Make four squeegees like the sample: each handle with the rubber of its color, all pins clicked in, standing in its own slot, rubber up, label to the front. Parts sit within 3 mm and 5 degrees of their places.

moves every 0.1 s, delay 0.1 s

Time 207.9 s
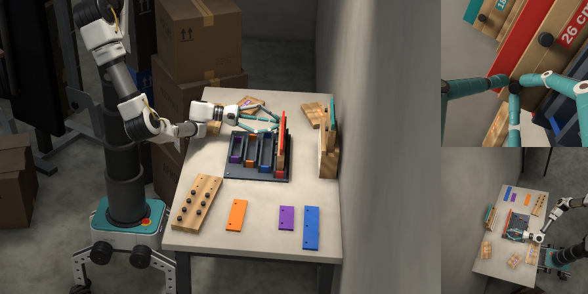C535 R550821753599509488491600501019t500485699i513508699m485509700e433784692

Rt500496500m498501500
hold
R498499502t500499501
R493499502
R487500503
R483500503
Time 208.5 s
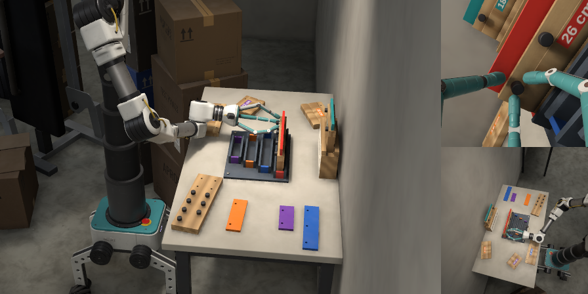C535 R549821753599509488491600501025t500481700i516509699m483510700e432784692

R483500504
R488496510
R495493516
R502493515
R506495509
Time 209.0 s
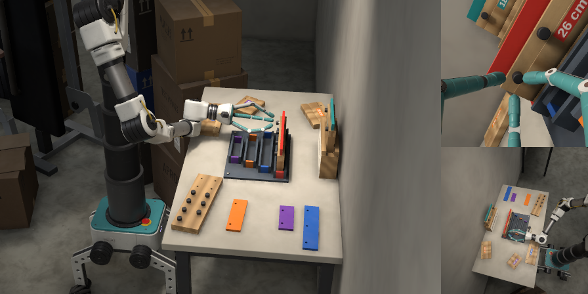C535 R544821757599509488491600501025t500481700i516509699m483510700e430786693

R511496503
R515497500e511495500
R518497499
R519497499
R516498499
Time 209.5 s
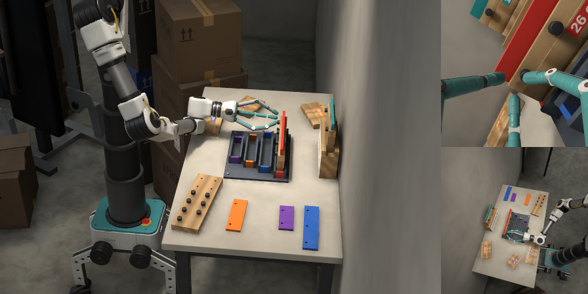C535 R549819757599509488491600501025t500481700i516509699m483510700e433785694

R515497500i501502502
R514497500i502503503
hold
Ri503504505
hold
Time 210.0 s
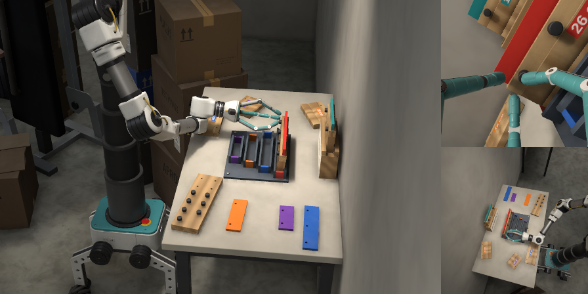C535 R551820757599510487490599501024t500481700i515508696m483510700e435785695

Ri503505506
hold
R511498500t500494500i510509507m495503500
R510498500t500488500i516513506m490506500
R505498501500499500500t500484500i524517506m486508500
R498498500500499501500t500483500i532522505m485509500
R489496500501500505500t500483500i539526503m485509500
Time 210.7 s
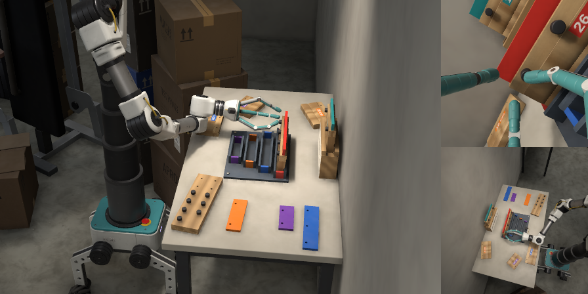C535 R550819758599510487490599501042t500469700i519510698m474515700e435785695

R480493499503502511500t500483500i544529499m484509500
R471486505507504518500t500483500i513507497m484509500
R469483508511509526500t500483499i502499498m484509499e490506503
R474483510515513532500t500483500i499497500m485509500
R482487512519517537500t500483500i506502500m485509500
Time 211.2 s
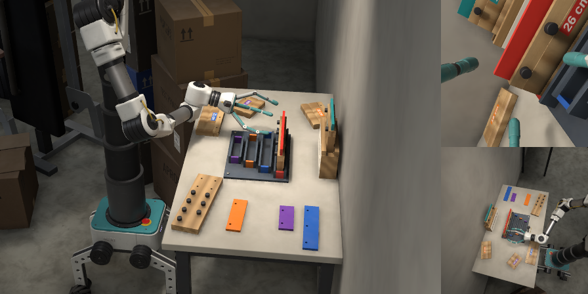C535 R542816758593533483469594511115t500438700i559535699m447530699e431786694

R486491513521520539500t500485500i510505500m487508500
R489492513521521539500
R490493512521521540500
R491493511521522540500
R491494510521521538500
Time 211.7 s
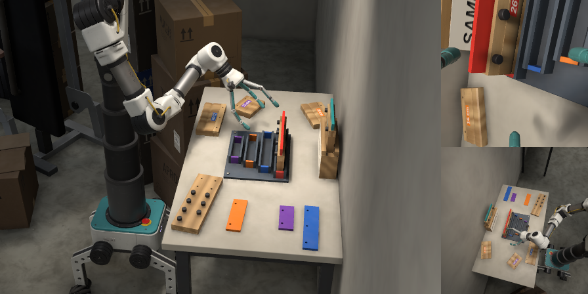C535 R536816761561576479437563546145t500421700i569540699m432540699e437789710

R492495509519519533500
R493497508516517528500e535479511
R491497508515521524500e541469481
R488497507513527521500e539467467
R483497509511535516500e526475471
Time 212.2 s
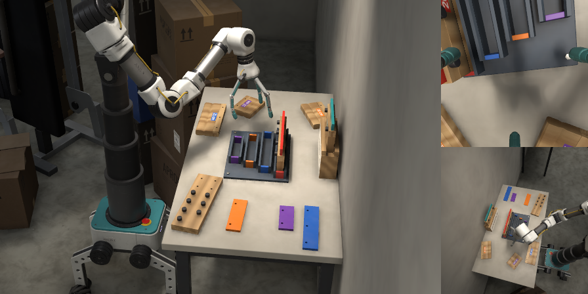C535 R530817766517598492436517575146t500421700i569540699m432540699e451783722

R478498512508541510500e513485480
R475498515505546505500e504493486
R474499516503548502500e499498489
R474499517501549500500e498499491
R474499517501549500500e499499492
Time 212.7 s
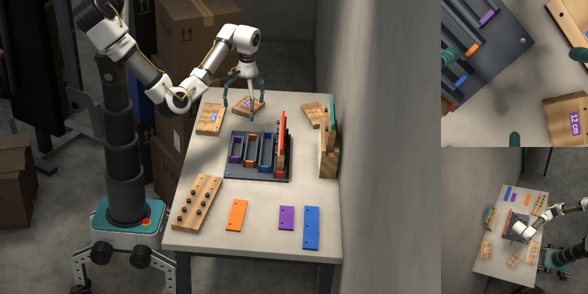C535 R521816771501600500485501599146t500421700i569540699m432540699e457776714

R474499517501550500500e502496489
R474499517501550500500e506492485
R474501517501550501500e509487483
R474503517501550501500e510485483
R474506517501550501500e511483483
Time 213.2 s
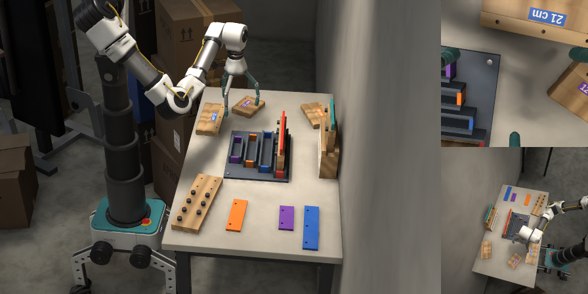C535 R511816777501600500553500585146t500421700i569540699m432540699e458774709

R473511517500550500500e511483484
R473516516500550500500e512482484
R473520516501550500500e512482486
R475521515501547501500e506490491
R478520514501542501500e497503499
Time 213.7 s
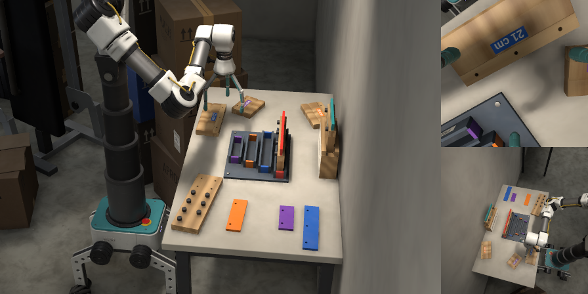C535 R500821784501600499595499531146t500421700i569540699m432540699e463767703

R482516512501533500500
R487511509501524500500
R492506505500514500500
R496503503500507500500
R498501502
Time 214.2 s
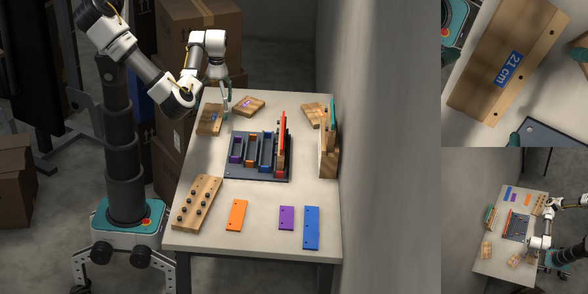C535 R494828788500600500599500485146t500421700i569540699m432540699e460770705

hold
R499499501
hold
R499500501
R499504501
R500509501
R500517502
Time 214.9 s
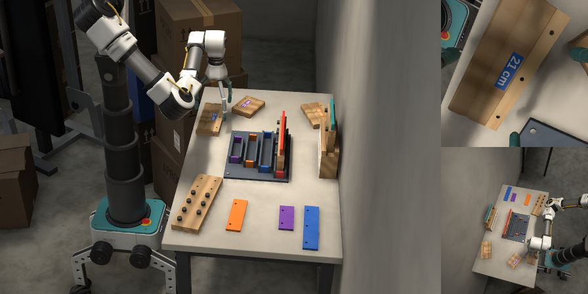C535 R493829788500600500599500484146t500421700i569540699m432540699e460771705

R500523502
R499525502
R499523501
R499517501
R499511501
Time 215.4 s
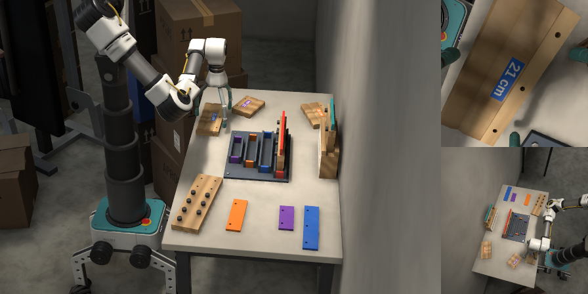C535 R494838789500600500599500484146t500421700i569540699m432540699e457774705

hold
hold
hold
Ri499499500m500499500
Rt500506500i494497500m505497500
Rt500512500i490494500m510494500
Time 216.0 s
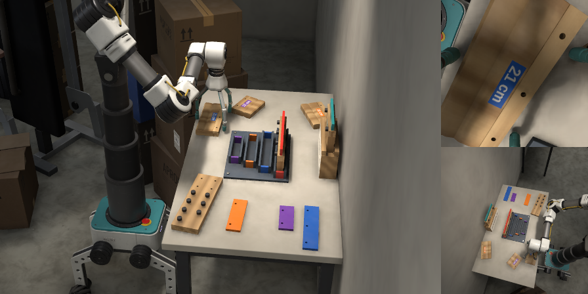C535 R494840789500600500599500484145t500421700i569540699m432540699e457774705

Rt500512500i489494500m511494500
Rt500512500i489494500m511494500
R500499501t500497500i489494500m511494500
Ri489493500m511494500
Ri490493500m510493500
